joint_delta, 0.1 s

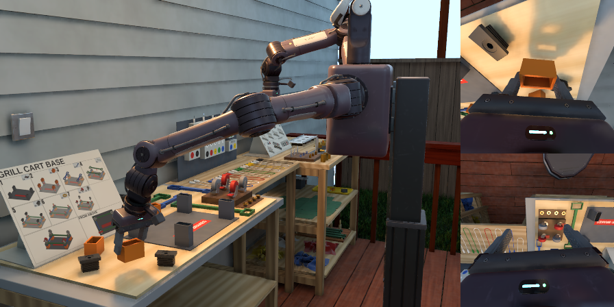R joints -12 137 13 111 -66 40 130, 428 -362 350, 0 0 -100, 0 100 0, 110. L joints 83 57 -109 58 -48 17 72, 606 472 79, 31 -15 -94, 44 90 0, 62. Torso joints 798. Base. Camera -83 1566 564, 33 -93 -18, -94 -34 0

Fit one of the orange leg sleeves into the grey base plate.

R499500500499500500500500 L556521496557445508437494
